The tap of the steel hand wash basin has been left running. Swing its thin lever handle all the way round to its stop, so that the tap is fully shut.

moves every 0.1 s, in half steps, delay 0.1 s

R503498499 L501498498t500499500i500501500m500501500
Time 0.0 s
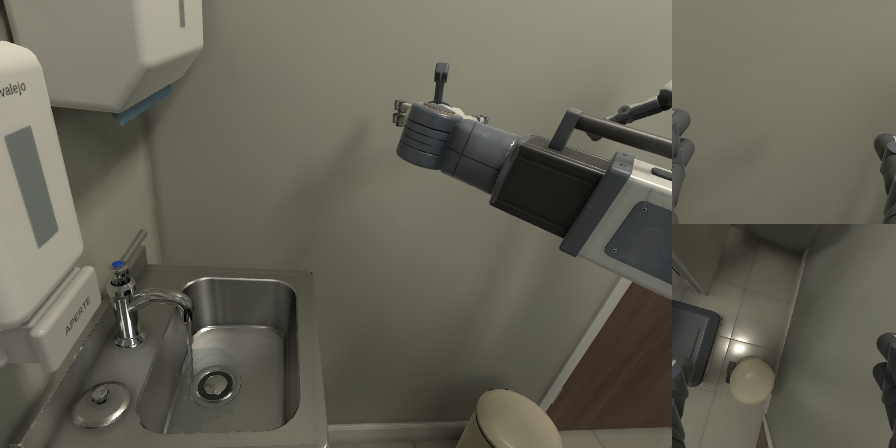C528 R633530403457590505461476589126t500425646i512574647m488574647e669486380 L551528418532507594595493468126t500575645i512426647m488426647e551526344

L490502492495498502500t500491500i500509500m500509500
L471508485489494507500t500488500i500512500m500512500
L447516475481492510500t500489500i500511500m500511500
L429526466474488514500t500491500i500511500m500511500
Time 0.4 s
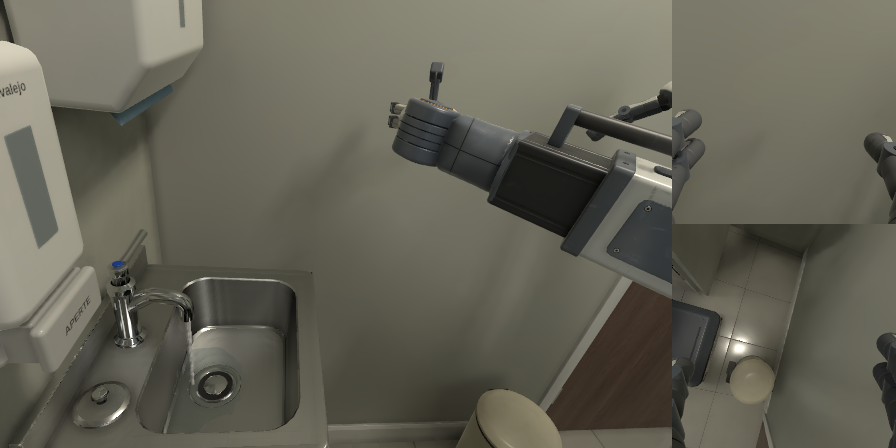C528 R633530403457590505461476589126t500425646i512574647m488574647e669486380 L547530416529513595596494471113t500566646i512436647m488436647e549525342

L417530459470486517500t500493500i500511500m500511500
L415530459470486519500t500494500i500504500m500504500
L416530461468486518500t500494500i500504500m500504500
L416532461468486518500t500501500i500503500m500503500
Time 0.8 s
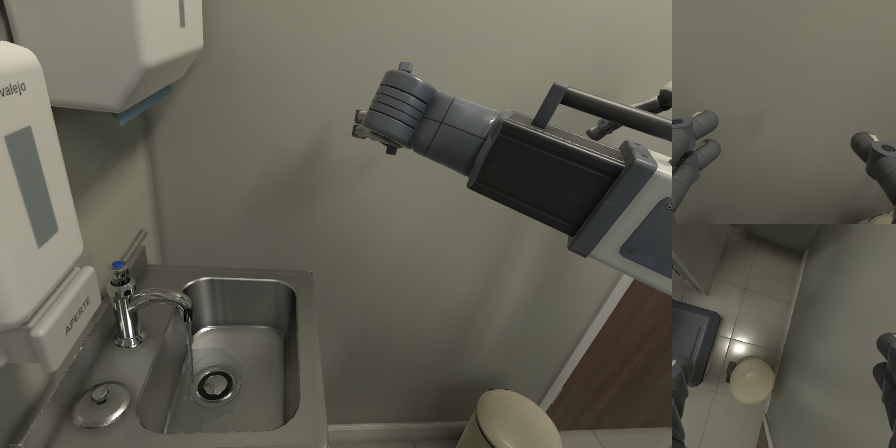C528 R633530403457590505461476589126t500425646i512574647m488574647e669486380 L531536409519533593598499480095t500558646i512446647m488446647e540520338

L416532461468486518500t500489501i500513500m500513500
L416532461468486518500t500498500i500502500m500502500
L415532463468484518500t500493500i500505500m500505500
L415532463468484518500t500502499i500495500m500495500
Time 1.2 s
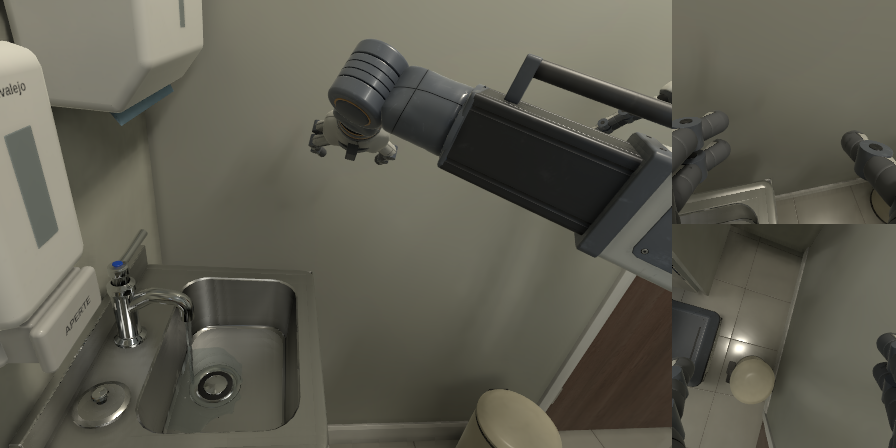C528 R633530403457590505461476589126t500425646i512574647m488574647e669486380 L511545400503557582599510490082t500551647i512452647m488452647e531515337

L415532463468486518500t500502499
L416532461470486519500
L414532461470484519500
L414534461468484518500
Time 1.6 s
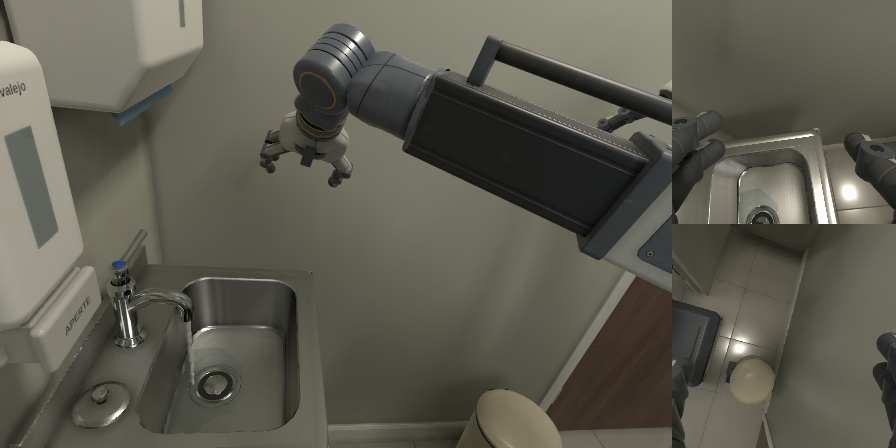C528 R633530403457590505461476589126t500425646i512574647m488574647e669486380 L494552393489572569598519496087t500553646i512449647m488449647e523513338

L414534462468486518500
L414534462468486518500
L414536462468484518500
L414536462468484518500
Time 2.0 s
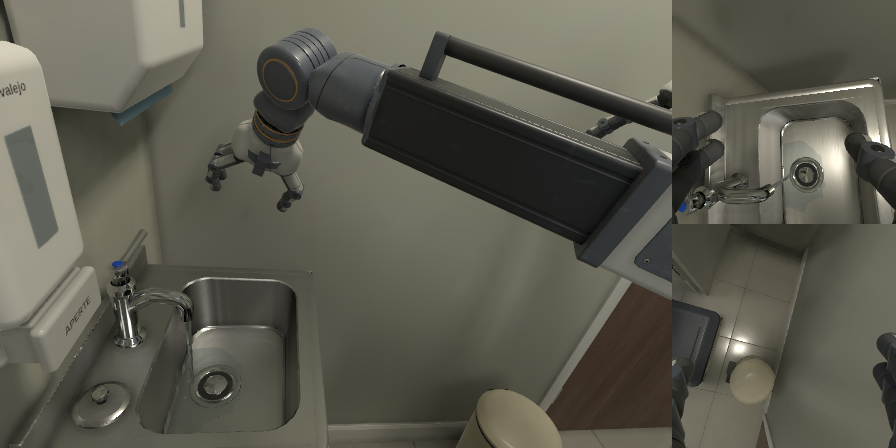C528 R633530403457590505461476589126t500425646i512574647m488574647e669486380 L473561383471584546594533501088t500553645i512448647m488448647e514514342

L419532465470486517500
L429528468476488515500
L445522476481492512500
L460514481486494510500
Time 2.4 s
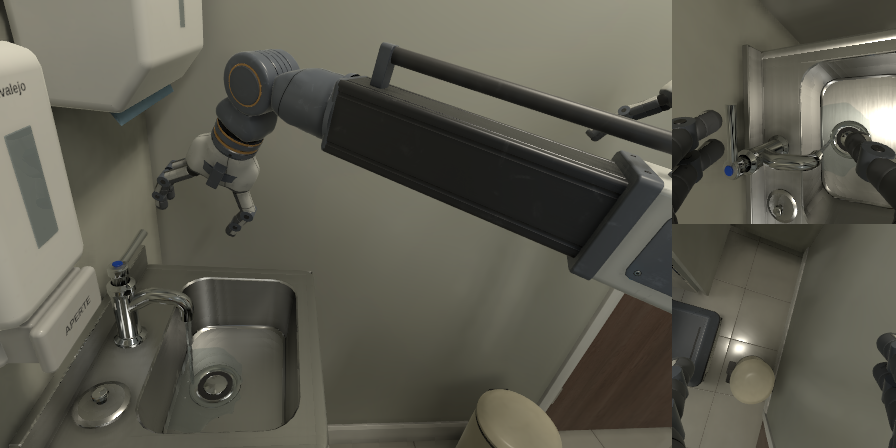C528 R633530403457590505461476589126t500425646i512574647m488574647e669486380 L456569375458587526590543502088t500553645i512448647m488448647e504518347

L478508490492496505500
L493502495
L501498498497498501500
hold
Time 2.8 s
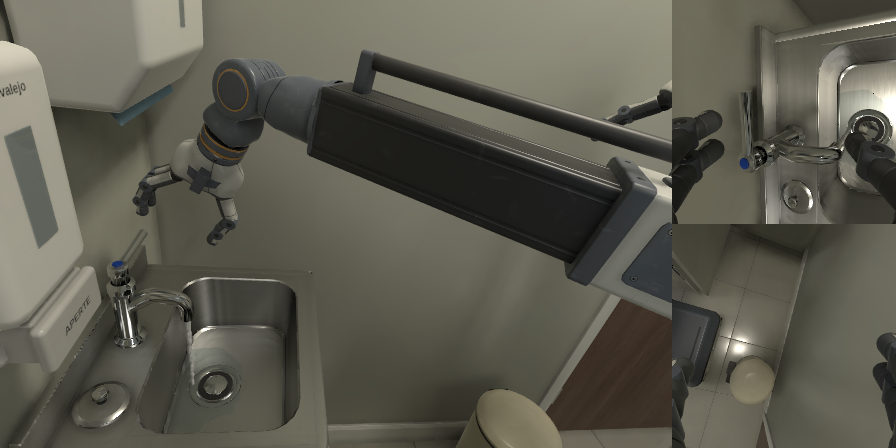C528 R633530403457590505461476589126t500425646i512574647m488574647e669486380 L451571374455587521589546502088t500553645i512448647m488448647e501520348

hold
hold
hold
L503494499
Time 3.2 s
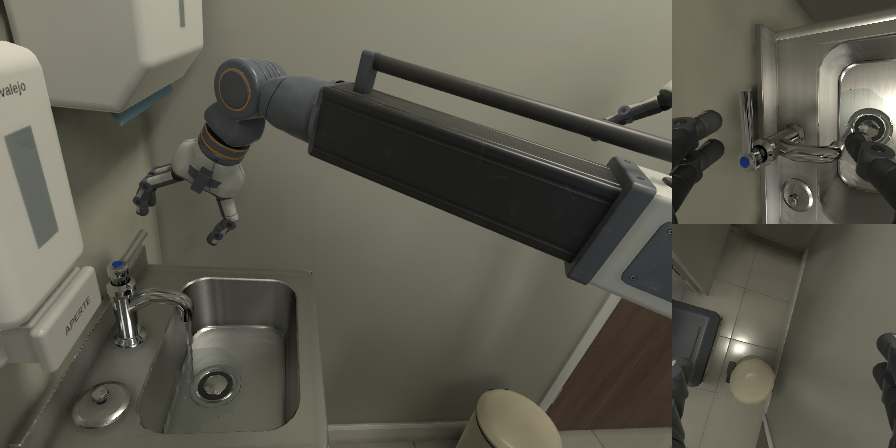C528 R633530403457590505461476589126t500425646i512574647m488574647e669486380 L451571374454587520589546502088t500553645i512448647m488448647e501520349

L505492498
hold
hold
hold
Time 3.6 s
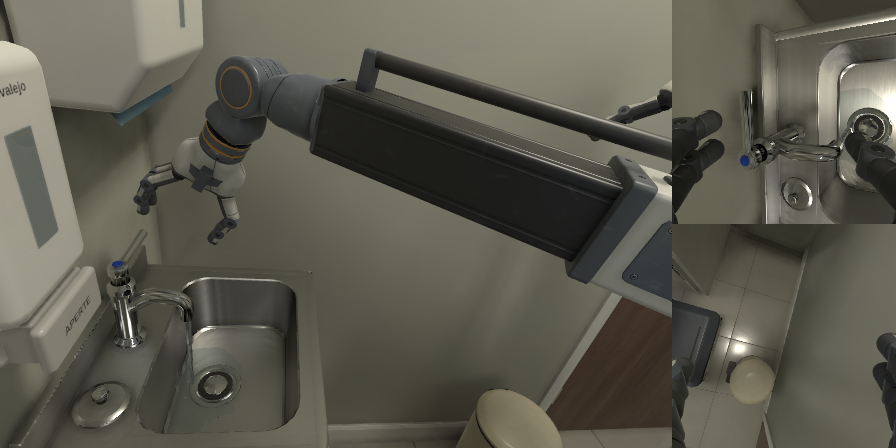C528 R633530403457590505461476589126t500425646i512574647m488574647e669486380 L451570373454587520589546502088t500553645i512448647m488448647e501520349

L483506505501500503500t500494500i500503500m500503500
L462516510502502505500t500493500i500504500m500504500
R501498498 L448528515504502508500
L446534515505502508500t500498500i500504500m500504500
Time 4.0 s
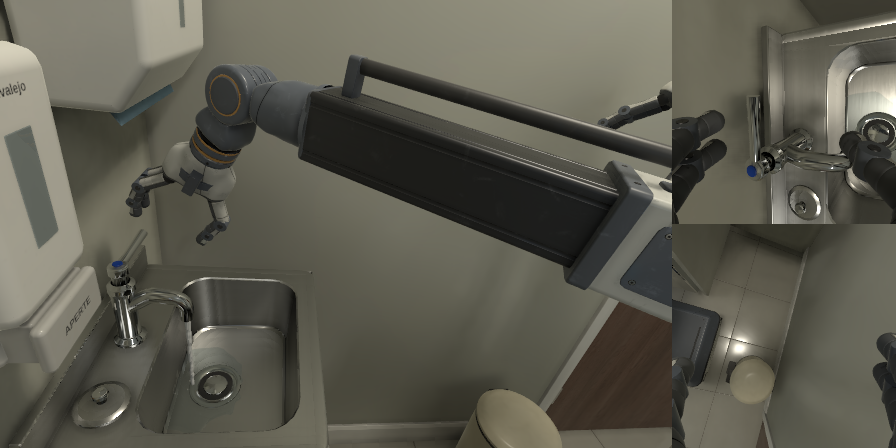C528 R633530403457590505461476589126t500425646i512574647m488574647e669486380 L446573375453585521588548502080t500548645i512451647m488451647e498522349

L453544513507502511500i500504500m500504500
L462552510507502511500
L479554505505502510500
L489548502504502508500t500490499i500508499m500508499
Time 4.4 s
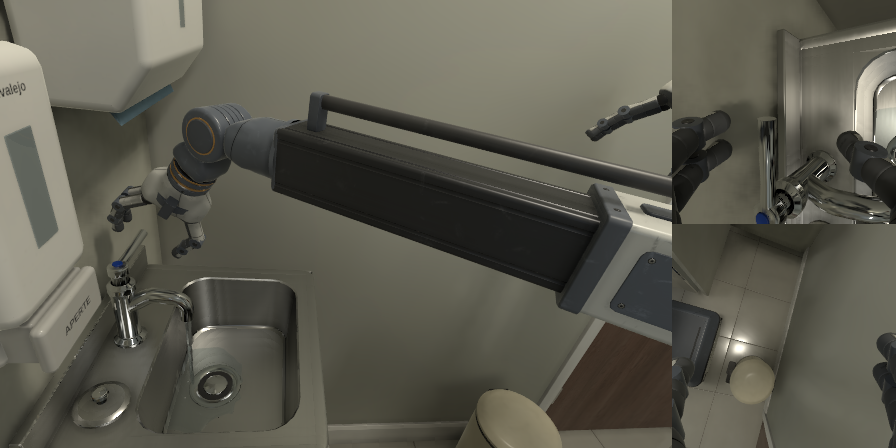C528 R633530403457590505461476589126t500425646i512574647m488574647e669486380 L436583378447581525584554502076t500547646i512454647m488454647e491532351

L498536499502502505500t500499500i500502500m500502500
L501526498t500491499i500508499m500508499
L503512499501500503500t500504500i500496500m500496500
hold
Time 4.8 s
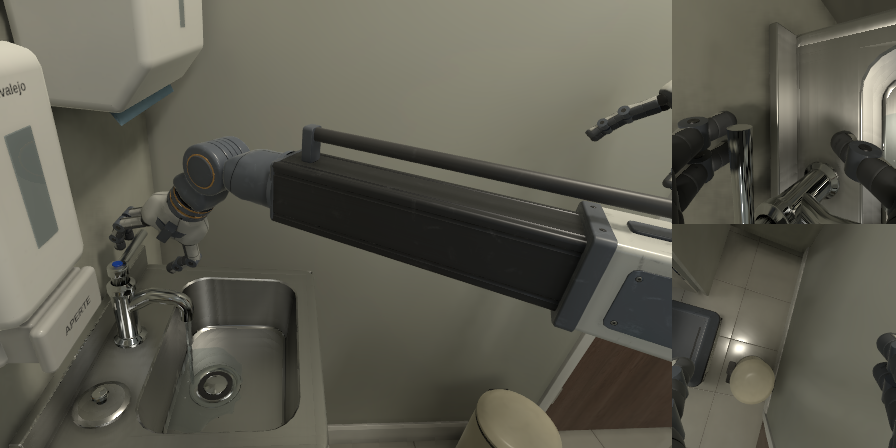C528 R633530403457590505461476589126t500425646i512574647m488574647e669486380 L435591378445579527582557502065t500541645i512460646m488460646e491541350

Li500495500m500495500
hold
hold
L511496500
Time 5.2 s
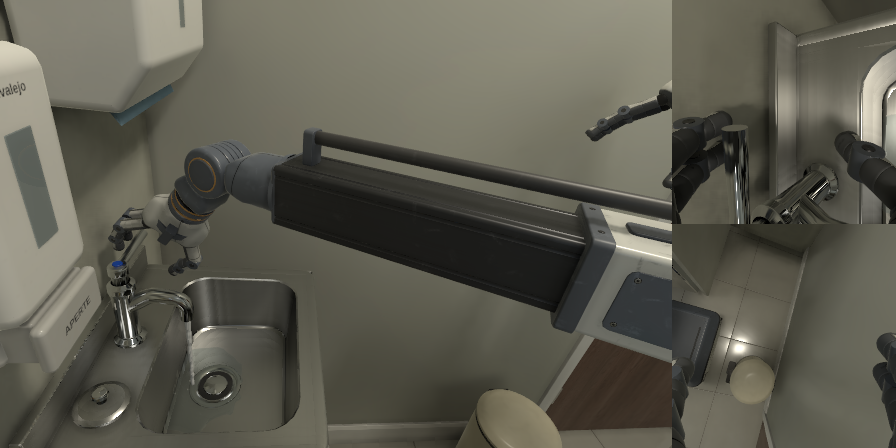C528 R633530403457590505461476589126t500425646i512574647m488574647e669486380 L435591378445579527582557503073t500546645i512455646m488455646e491542350

L519494500
L529494502498500499500
L535494502497500497500
L542496500498500495500
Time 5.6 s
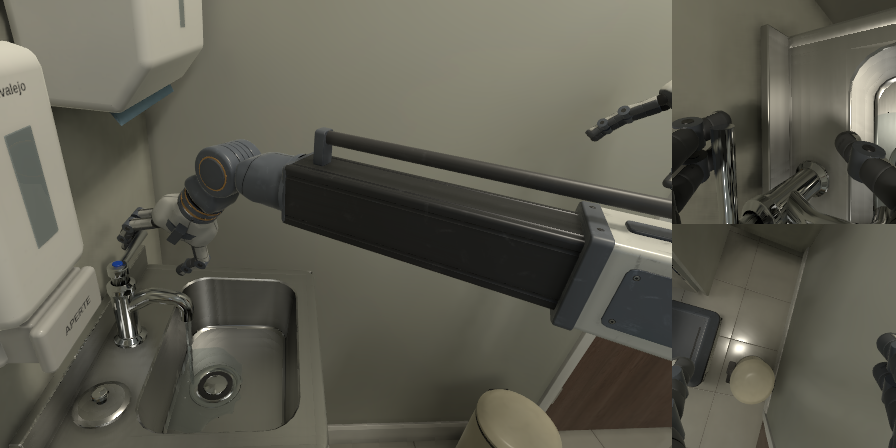C528 R633530403457590505461476589126t500425646i512574647m488574647e669486380 L439591379445579526582557502074t500546645i512454646m488455646e494542350

L547494498498500495500
L550492492498500495500
L548492485498500495500
L544494478496500494500m500504500
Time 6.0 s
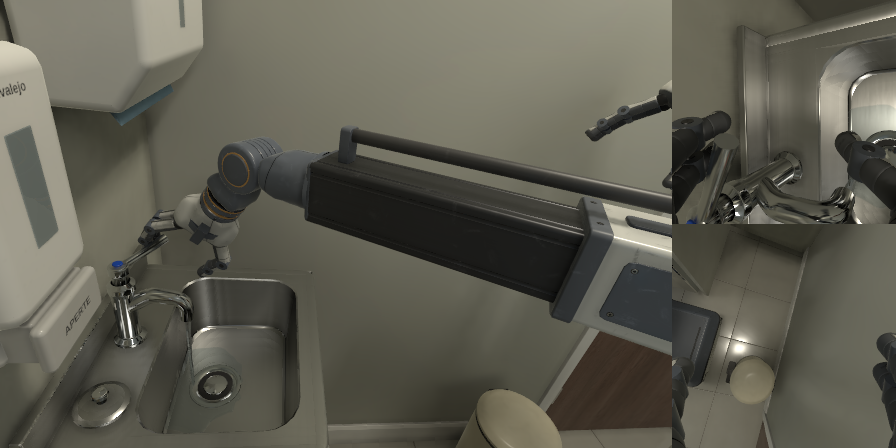C528 R633530403457590505461477589126t500425646i512574647m488574647e669486380 L448591378448582525585553501075t500546645i512455646m488452646e501540350

L540494472496500494500
L536492466498500493500m500506500
L531492462498500493500
L524494464m500506500
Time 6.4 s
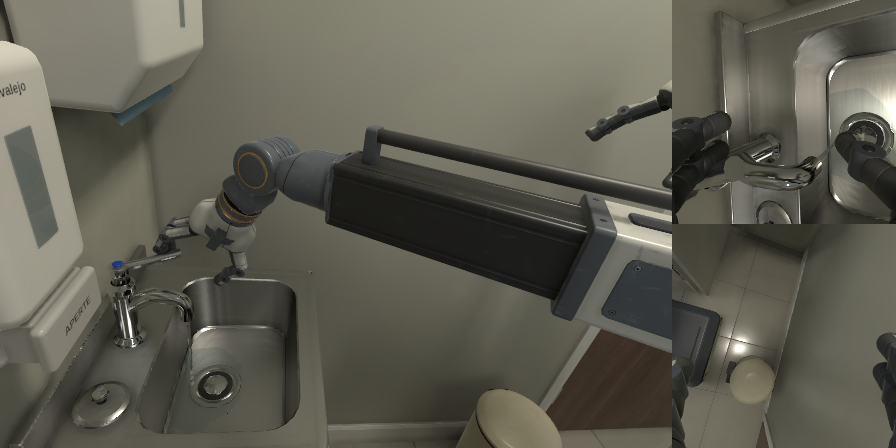C528 R633530403457590505461477589126t500425646i512574647m488574647e669486380 L456590372452585523587549500075t500546645i512455646m488453646e507538346

L516496467m500506500
L509496474m500505500
L507496481m500505501
L504498484
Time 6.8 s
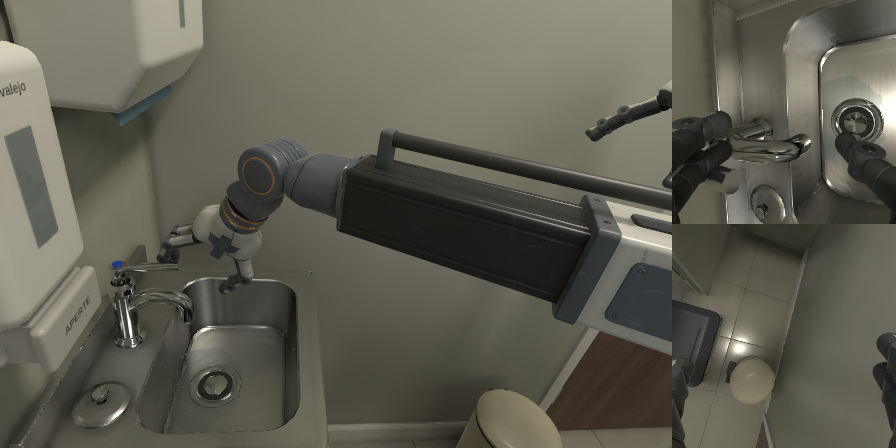C528 R633530403457590505461477589126t500425646i512574647m488574647e669486380 L459590368453585523588548498074t500546645i512455646m488454646e509537341

L503496486500496500500
R504496495 Lm500507500
hold
R503496497 L502496490t500505500i500496500m500503500
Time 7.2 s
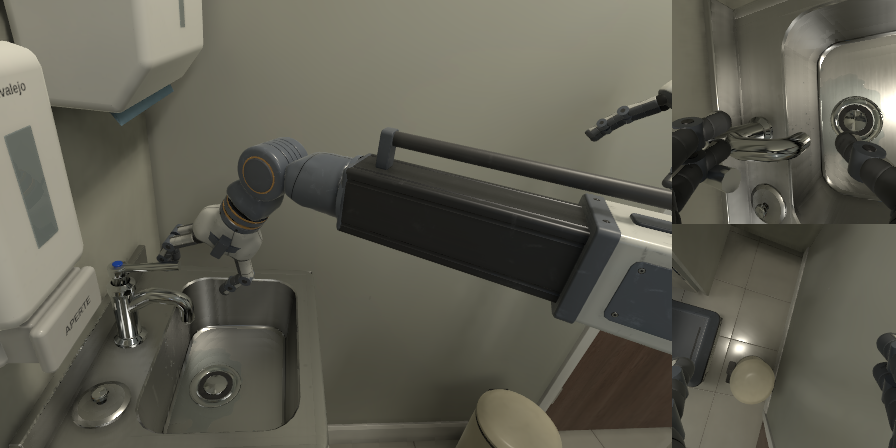C528 R633530404457590505461477589126t500425646i512574647m488574647e669486380 L459590367454586522588548497075t500546645i512455646m488453647e509537341

L502492501t500513500i500487500m500493500
L503482514t500522500i500479500m500482500
L513464522t500523501i500478501m500473500
L526448522
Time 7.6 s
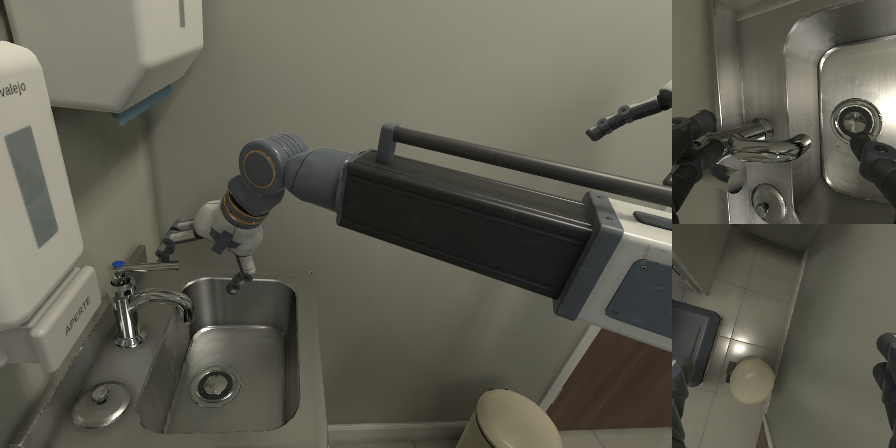C528 R633530403457590505461476589126t500425646i512574647m488574647e669486380 L459588369453586522588548499103t500561646i512440647m488443648e509536342

R503498499 L543436509i500490499m500487498
L557430495t500505499m500497499
L566430481t500502499
L573436475
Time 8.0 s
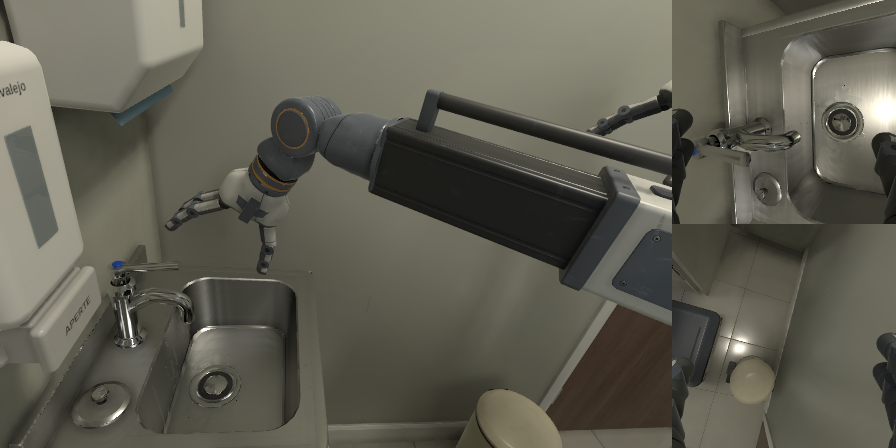C528 R633530403457590505461477589126t500425646i512574647m488574647e669486380 L469575370453585522588548500126t500575646i512427646m488426647e517526344

L577446470i500499500
L577454468
R503498499 L566464471
L553472477
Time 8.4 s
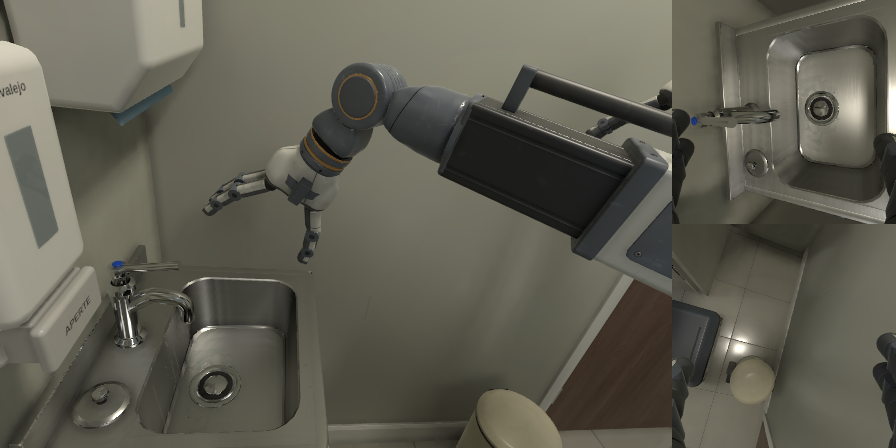C528 R633530403457590505461476589126t500425646i512574647m488574647e669486380 L484565364453585522587548500126t500575645i512426646m488426647e532517338

L530484487
hold
L501498498
hold
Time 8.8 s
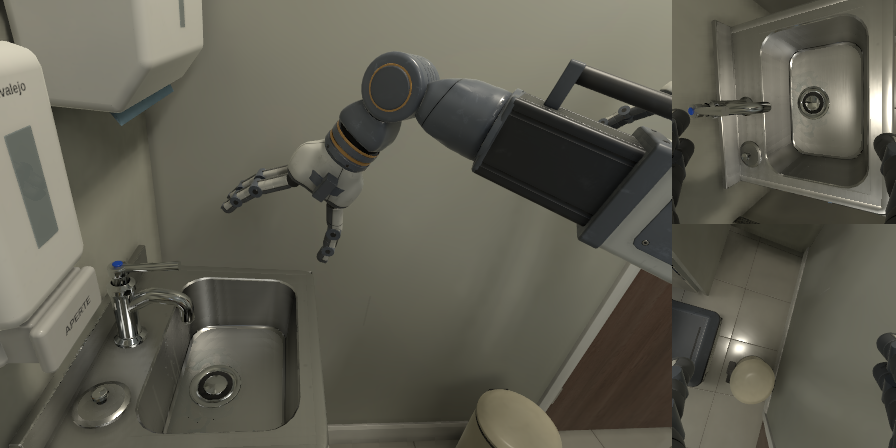C528 R633530403457590505461476589126t500425646i512574647m488574647e669486380 L489562362453585522588548500126t500575645i512426646m488426647e539515335

hold
hold
hold
hold
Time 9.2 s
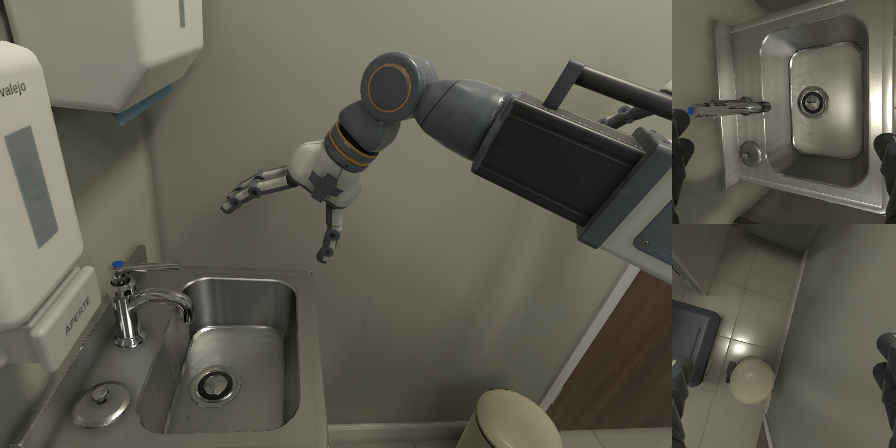C528 R633530403457590505461476589126t500425646i512574647m488574647e669486380 L489563362453586522588548500126t500575645i512426646m488426647e539515335

hold
hold
hold
hold
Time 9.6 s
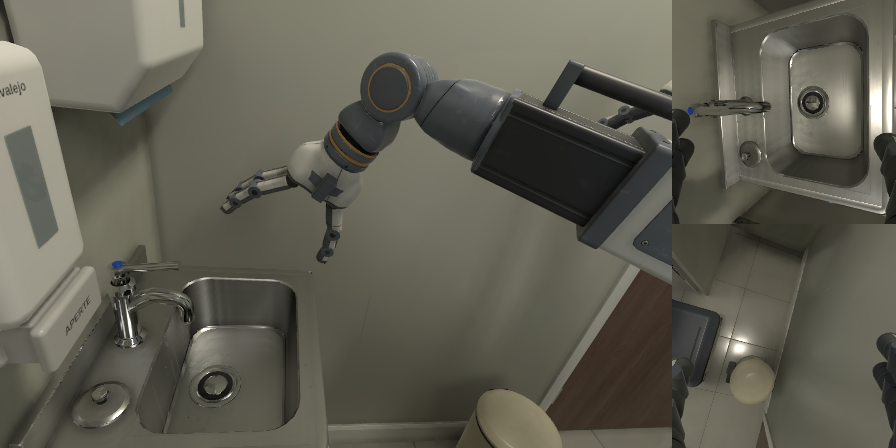C528 R633530403457590505461476589126t500425646i512574647m488574647e669486380 L489563362453586522588548500126t500575645i512426646m488426647e539515335

hold
hold
hold
hold
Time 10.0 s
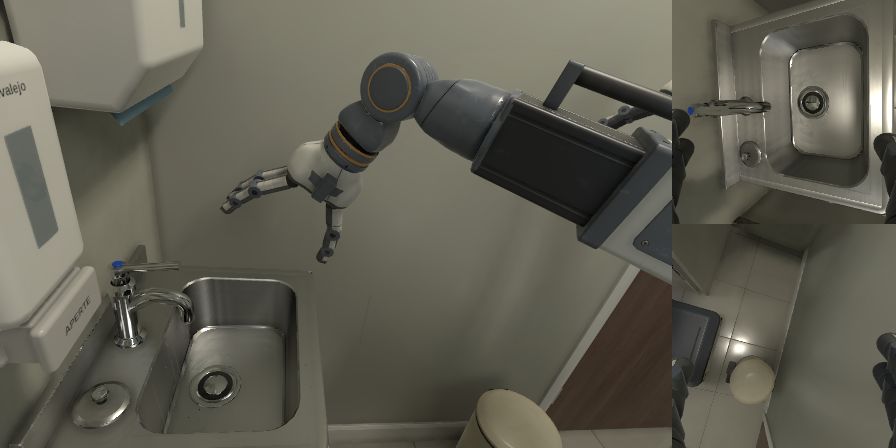C528 R633530403457590505461476589126t500425646i512574647m488574647e669486380 L489563362453586522588548500126t500575645i512426646m488426647e539515335

hold
hold
hold
hold
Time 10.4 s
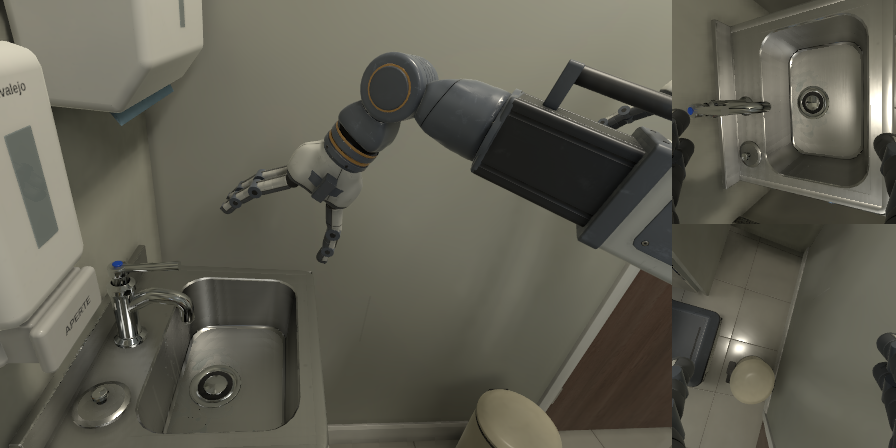C528 R633530403457590505461476589126t500425646i512574647m488574647e669486380 L489563362453586522588548500126t500575645i512426646m488426647e539515335

done
